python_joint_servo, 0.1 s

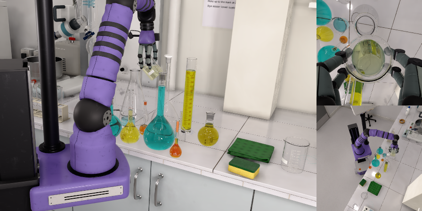R joints -47 24 13 76 -9 78 4, 371 425 280, 8 1 -100, 56 83 5, 59, tips 19 -39 146, 18 36 147, -18 37 147, -18 -38 146. Torso joints 572. Camera -88 -985 601, 32 89 -33, 94 -33 5
arm.servo_j([-0.815, 0.413, 0.226, 1.325, -0.158, 1.363, 0.071])
arm.gripper.move(0.059)
arm.move_thumb(0.019, -0.039, 0.146)
arm.move_index(0.018, 0.036, 0.147)
arm.move_middle(-0.018, 0.037, 0.147)
arm.move_ring(-0.018, -0.038, 0.146)
torso.move(0.572)

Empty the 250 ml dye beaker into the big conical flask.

arm.servo_j([-0.909, 0.401, 0.201, 1.348, -0.294, 1.360, 0.167])
arm.gripper.move(0.044)
arm.move_thumb(0.019, -0.013, 0.140)
arm.move_index(0.018, 0.000, 0.136)
arm.move_middle(-0.018, 0.001, 0.135)
arm.move_ring(-0.018, -0.001, 0.136)
